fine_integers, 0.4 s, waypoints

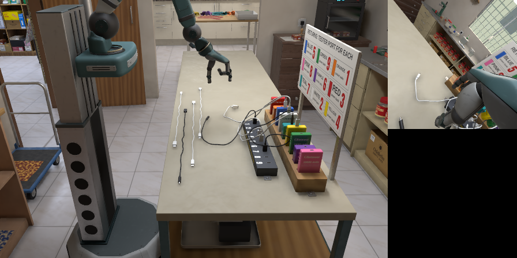R 517 57 197, 4 -5 -100, 99 16 3, 51, tips 15 2 125, 15 91 126, 6 43 74. Base. Camera 438 -1291 639, -3 89 -45, 100 2 -1
51707,5654,19667,19941,23494,-178,5051,1522,183,12454,1540,9129,12581,650,4338,7444,0,0,0

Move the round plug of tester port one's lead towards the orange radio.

47204,4712,11293,24756,20648,2717,2689,1635,1873,10661,1643,7384,10737,642,4376,7417,-2,0,1
